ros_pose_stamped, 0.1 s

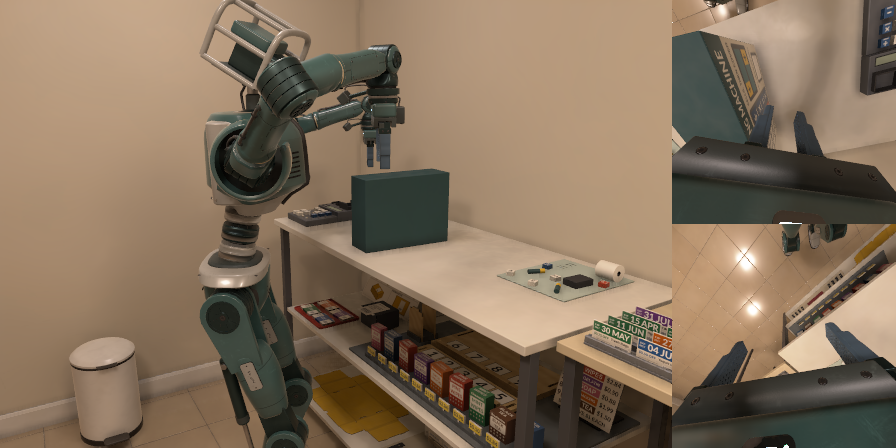R 342 -237 397, 0 0 -100, 0 100 0, 110. L 353 566 277, 0 0 -100, -1 100 0, 30. Base. Camera 256 -1460 562, -1 97 -24, 100 1 -2
right_pose: {position: {x: 0.3424, y: -0.2368, z: 0.3968}, orientation: {x: 0.000, y: 1.000, z: 0.000, w: 0.000}}
right_gripper: {position: 0.1100}
left_pose: {position: {x: 0.3532, y: 0.5664, z: 0.2767}, orientation: {x: -0.007, y: 1.000, z: 0.000, w: 0.000}}
left_gripper: {position: 0.0299}
base: {forward: 0.0000, left: 0.0000, turn_left: 0.000}

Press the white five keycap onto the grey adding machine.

right_pose: {position: {x: 0.3425, y: -0.2368, z: 0.3967}, orientation: {x: 0.000, y: 1.000, z: 0.000, w: 0.000}}
left_pose: {position: {x: 0.3888, y: 0.5328, z: 0.2970}, orientation: {x: 0.035, y: 0.999, z: 0.000, w: 0.000}}
